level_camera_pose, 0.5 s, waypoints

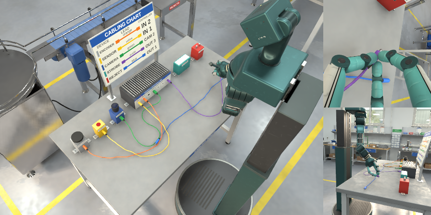R 344 1232 1167, -14 65 75, 79 -39 48, 5, tips 0 -9 149, 9 5 153, -11 6 151. Base. Camera 1311, 0 82 58, 100 0 0
R586808542486565575579461548005t500500500i500500500m500500500 B500500500

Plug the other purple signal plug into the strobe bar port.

R553807541452563561548461579015t500522485m532482473
